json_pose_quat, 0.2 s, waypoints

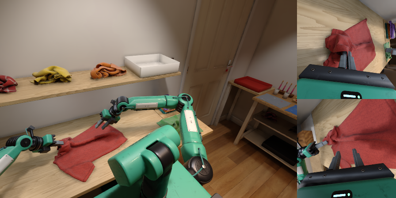R 596 -5 139, 26 61 -75, 5 -79 -62, 36. L 638 217 76, 31 -67 -67, -35 -74 58, 3. Base. Camera -118 170 757, 70 -51 -51, -56 -83 7
{"right": {"position": [0.596, -0.005, 0.139], "rotation": [0.326, -0.936, 0.018, -0.132], "gripper": 0.036}, "left": {"position": [0.638, 0.217, 0.076], "rotation": [0.345, 0.906, -0.112, 0.216], "gripper": 0.003}, "base": [0.000, 0.000, 0.000]}

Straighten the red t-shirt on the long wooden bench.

{"right": {"rotation": [0.331, -0.934, 0.020, -0.131]}, "left": {"position": [0.629, 0.212, 0.074], "rotation": [0.322, 0.921, -0.102, 0.195], "gripper": 0.000}}
